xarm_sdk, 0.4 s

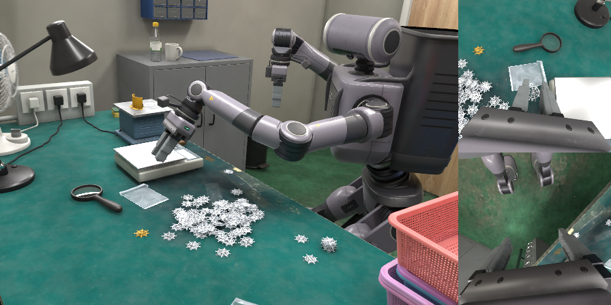R 339 37 960, 0 0 -100, 0 100 0, 94. L 650 399 865, 49 32 -81, 57 -82 1, 24. Camera 341 1413 1300, 10 -92 -37, -99 -13 5
right.set_servo_cartesian([339.3, 36.8, 960.3, 180.0, 0.1, 180.0])
right.set_gripper_position(850)
left.set_servo_cartesian([650.2, 398.7, 865.2, 179.2, -35.6, 35.0])
left.set_gripper_position(216)

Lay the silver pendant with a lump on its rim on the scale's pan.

right.set_servo_cartesian([339.3, 36.9, 960.3, 180.0, 0.1, 180.0])
left.set_servo_cartesian([699.9, 316.4, 861.2, 178.6, -35.9, 20.3])
left.set_gripper_position(0)
